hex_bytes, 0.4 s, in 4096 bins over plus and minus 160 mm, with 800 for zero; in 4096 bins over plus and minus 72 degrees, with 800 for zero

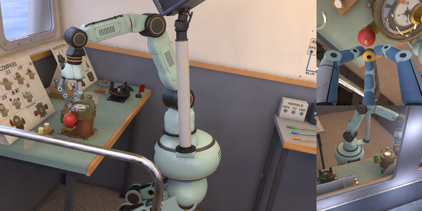R -280 514 1463, 2 100 0, 97 -2 24, 21, tips 0 -19 146, 16 9 146, -16 9 146. Base. Camera 705, 5 32 95, 99 -14 0

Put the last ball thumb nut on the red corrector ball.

7D77D28358058037FFF568007D78118318268247CC817828800800800
